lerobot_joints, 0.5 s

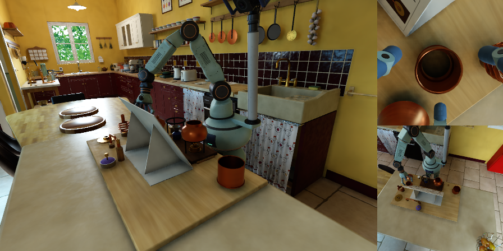R joints 30 18 116 34 39 9, 437 -163 120, 27 20 -94, 43 -90 -6, 97, tips 0 -57 147, 49 28 147, -49 28 147. Torso joints 308. Base. Camera 815 935 477, -50 -79 -34, -84 55 -4
{"j1.pos": 29.9, "j2.pos": 17.6, "j3.pos": 115.7, "j4.pos": 34.2, "j5.pos": 38.6, "j6.pos": 8.8, "grip.pos": 68, "thumb_x.pos": 0.0, "thumb_y.pos": -56.5, "thumb_z.pos": 147.0, "index_x.pos": 48.8, "index_y.pos": 28.3, "index_z.pos": 147.0, "middle_x.pos": -49.0, "middle_y.pos": 28.5, "middle_z.pos": 146.9, "t1.pos": 308.2, "forward.pos": 0.0, "left.pos": 0.0, "turn_left.pos": 0.0}

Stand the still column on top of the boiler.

{"j1.pos": 30.2, "j2.pos": 22.3, "j3.pos": 116.9, "j4.pos": 38.9, "j5.pos": 34.0, "j6.pos": 2.7, "grip.pos": 69, "thumb_x.pos": 0.0, "thumb_y.pos": -57.3, "thumb_z.pos": 147.1, "index_x.pos": 49.1, "index_y.pos": 28.4, "index_z.pos": 147.0, "middle_x.pos": -49.3, "middle_y.pos": 28.7, "middle_z.pos": 146.9, "t1.pos": 308.1, "forward.pos": 0.0, "left.pos": 0.0, "turn_left.pos": 0.0}
